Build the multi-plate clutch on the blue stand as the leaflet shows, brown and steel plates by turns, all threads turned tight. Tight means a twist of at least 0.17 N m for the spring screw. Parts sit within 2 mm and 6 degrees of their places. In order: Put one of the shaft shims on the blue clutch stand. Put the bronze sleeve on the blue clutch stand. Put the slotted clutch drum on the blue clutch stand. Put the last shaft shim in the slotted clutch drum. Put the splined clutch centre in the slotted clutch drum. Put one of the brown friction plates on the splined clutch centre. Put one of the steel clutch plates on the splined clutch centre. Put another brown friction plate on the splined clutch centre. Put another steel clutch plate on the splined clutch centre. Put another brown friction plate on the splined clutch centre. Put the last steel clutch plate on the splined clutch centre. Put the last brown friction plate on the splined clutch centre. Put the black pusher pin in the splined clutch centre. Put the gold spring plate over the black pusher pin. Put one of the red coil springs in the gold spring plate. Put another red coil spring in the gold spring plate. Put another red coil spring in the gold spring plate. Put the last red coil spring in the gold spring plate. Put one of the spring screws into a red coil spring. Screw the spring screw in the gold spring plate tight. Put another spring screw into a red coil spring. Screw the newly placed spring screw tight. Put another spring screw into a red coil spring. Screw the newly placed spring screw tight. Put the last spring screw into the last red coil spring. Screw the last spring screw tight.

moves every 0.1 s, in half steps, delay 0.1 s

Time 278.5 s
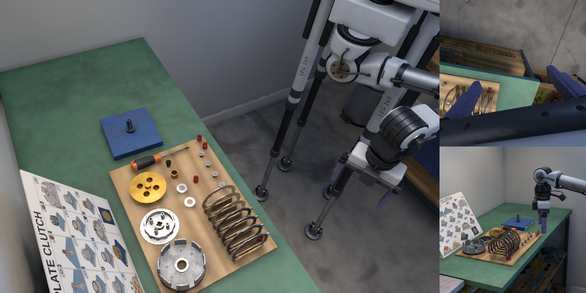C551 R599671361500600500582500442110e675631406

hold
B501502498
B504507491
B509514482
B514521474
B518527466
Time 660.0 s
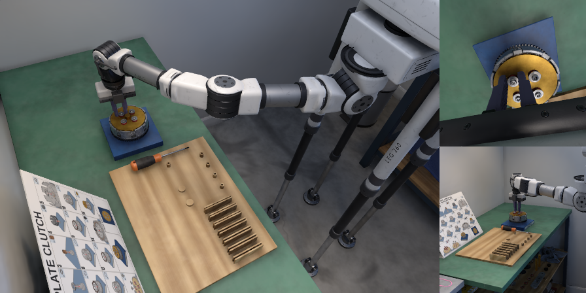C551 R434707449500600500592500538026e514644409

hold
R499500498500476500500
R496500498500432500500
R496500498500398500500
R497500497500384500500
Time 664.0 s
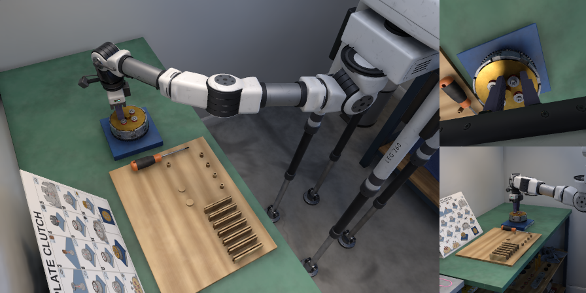C551 R433707448500600500453500588025e514642409

R500500500500520500500
R500500503500568500500
R500500503500594500500
R500500503498598501500
R500500503500598500500
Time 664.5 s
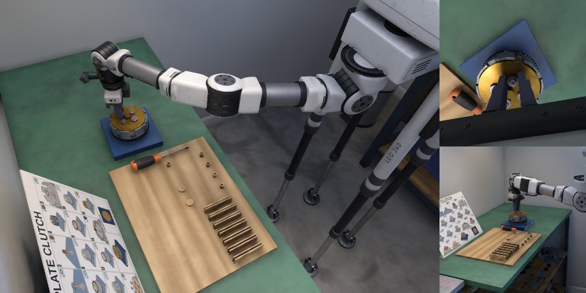C551 R433707448500600500503500600019e514643409

R501500504500600500500
R501500504500600500500
R503500503500598500500
R503500503500598500500
R503500503500592500500
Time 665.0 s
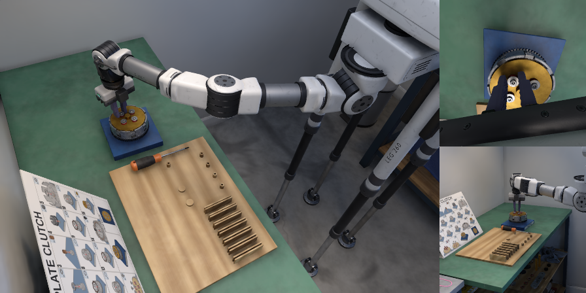C551 R433707449500600500579500562019e514644409

R503500503500562500500
hold
hold
hold
R500500497500492500500
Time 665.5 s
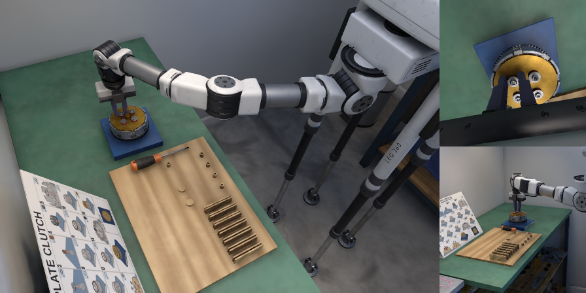C551 R433707449500600500592500539018e514644409

R499500496500482500510
R499500496502484499507
hold
hold
hold
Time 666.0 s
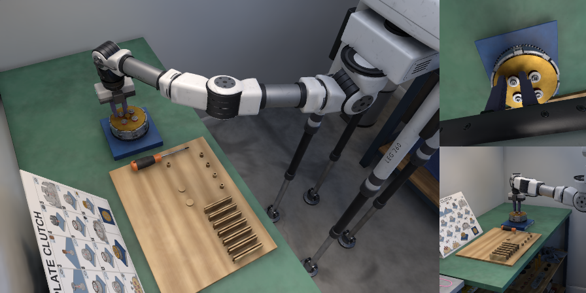C551 R433707449500600500589500546025e514644408

hold
R500498500
R500478500
R502454499498500501540
R507426496498500501540
R515410493500500500540
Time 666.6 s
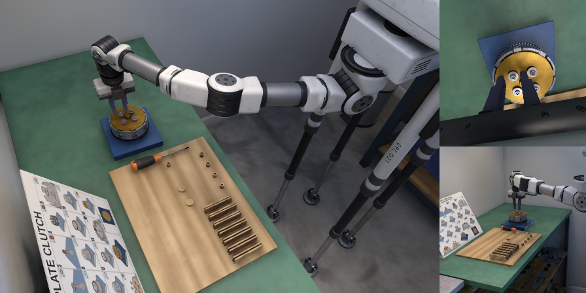C551 R434699448500600500588500547032e515639407

R521402491500500500538
R524406488
R522420492
R516440492
R510468497
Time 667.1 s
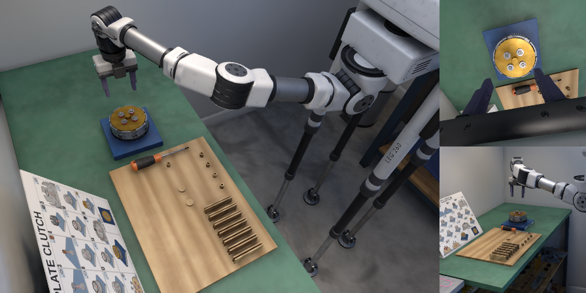C551 R439677446500600500589500547070e518628402

R503488497
hold
hold
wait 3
R497502500
hold
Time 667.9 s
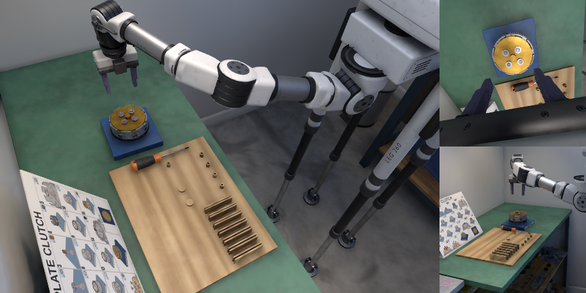C551 R439676446500600500588500547070e518627402

hold
hold
hold
hold
hold
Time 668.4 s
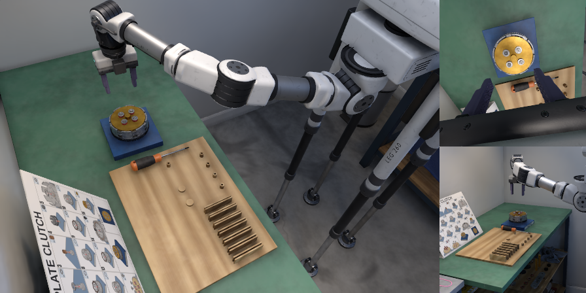C551 R439676446500600500588500547070e518627403

hold
hold
hold
hold
hold
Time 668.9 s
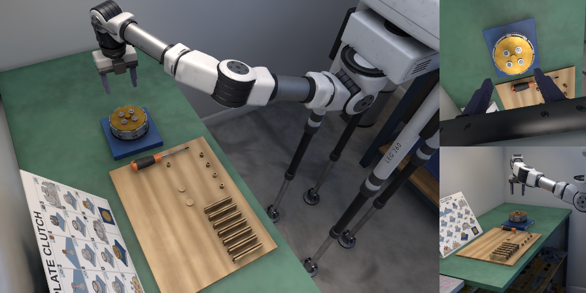C551 R439676446500600500588500547070e518627402

done
